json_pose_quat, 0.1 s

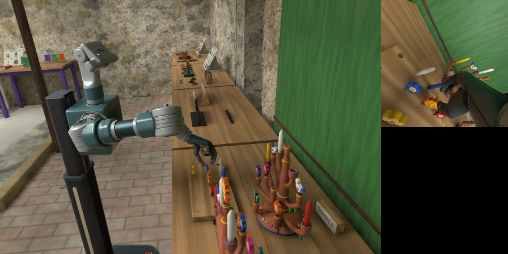R 501 -14 126, 21 -45 -87, 98 11 18, 22, tips 15 28 124, 23 65 125, 6 65 125, -10 41 66, -21 39 60. Base. Camera 525 -1064 759, -8 91 -40, 100 6 -6
{"arm": {"position": [0.501, -0.014, 0.126], "rotation": [0.237, 0.659, 0.707, -0.095], "gripper": 0.022, "thumb": [0.015, 0.028, 0.124], "index": [0.023, 0.065, 0.125], "middle": [0.006, 0.065, 0.125], "ring": [-0.010, 0.041, 0.066], "little": [-0.021, 0.039, 0.060]}, "base": [0.000, 0.000, 0.000]}

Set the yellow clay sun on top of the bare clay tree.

{"arm": {"position": [0.503, -0.022, 0.114], "thumb": [0.015, 0.029, 0.124], "ring": [-0.010, 0.041, 0.065]}}
